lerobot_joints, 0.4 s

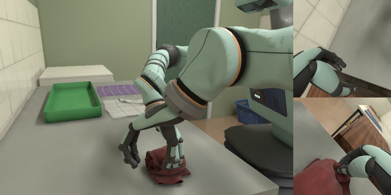R joints 109 23 -85 79 136 -56 -27, 460 159 45, -1 1 -100, -32 95 2, 0, tips 13 48 102, 17 59 105, 3 58 104. L joints 86 101 -62 119 107 -62 42, 525 311 142, 0 0 -100, -94 34 0, 40, tips 13 -13 104, 18 -66 106, 4 -66 105. Torso joints 136. Base. Camera 554 628 346, -7 -96 -28, -100 7 0
{"right_j1.pos": 109.2, "right_j2.pos": 22.7, "right_j3.pos": -85.3, "right_j4.pos": 79.2, "right_j5.pos": 136.0, "right_j6.pos": -56.4, "right_j7.pos": -26.5, "right_grip.pos": 0, "right_thumb_x.pos": 13.0, "right_thumb_y.pos": 47.7, "right_thumb_z.pos": 101.9, "right_index_x.pos": 17.1, "right_index_y.pos": 58.6, "right_index_z.pos": 105.1, "right_middle_x.pos": 3.3, "right_middle_y.pos": 57.6, "right_middle_z.pos": 104.0, "left_j1.pos": 86.0, "left_j2.pos": 101.2, "left_j3.pos": -62.4, "left_j4.pos": 118.7, "left_j5.pos": 107.5, "left_j6.pos": -62.3, "left_j7.pos": 41.6, "left_grip.pos": 49, "left_thumb_x.pos": 12.6, "left_thumb_y.pos": -13.4, "left_thumb_z.pos": 104.3, "left_index_x.pos": 17.7, "left_index_y.pos": -65.7, "left_index_z.pos": 105.6, "left_middle_x.pos": 3.7, "left_middle_y.pos": -65.6, "left_middle_z.pos": 105.2, "t1.pos": 135.9, "forward.pos": 0.0, "left.pos": 0.0, "turn_left.pos": 0.0}

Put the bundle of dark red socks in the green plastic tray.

{"right_j1.pos": 108.8, "right_j2.pos": 21.5, "right_j3.pos": -85.5, "right_j4.pos": 78.6, "right_j5.pos": 135.0, "right_j6.pos": -55.9, "right_j7.pos": -26.8, "right_grip.pos": 21, "right_thumb_x.pos": 13.1, "right_thumb_y.pos": 24.5, "right_thumb_z.pos": 104.0, "right_index_x.pos": 17.2, "right_index_y.pos": 59.6, "right_index_z.pos": 105.1, "right_middle_x.pos": 3.2, "right_middle_y.pos": 60.6, "right_middle_z.pos": 105.2, "left_j1.pos": 85.9, "left_j2.pos": 101.2, "left_j3.pos": -62.5, "left_j4.pos": 118.7, "left_j5.pos": 107.5, "left_j6.pos": -62.3, "left_j7.pos": 41.6, "left_grip.pos": 49, "left_thumb_x.pos": 12.7, "left_thumb_y.pos": -13.3, "left_thumb_z.pos": 104.3, "left_index_x.pos": 17.7, "left_index_y.pos": -65.9, "left_index_z.pos": 105.6, "left_middle_x.pos": 3.8, "left_middle_y.pos": -65.7, "left_middle_z.pos": 105.1, "t1.pos": 135.9, "forward.pos": -0.1, "left.pos": 0.0, "turn_left.pos": 0.0}
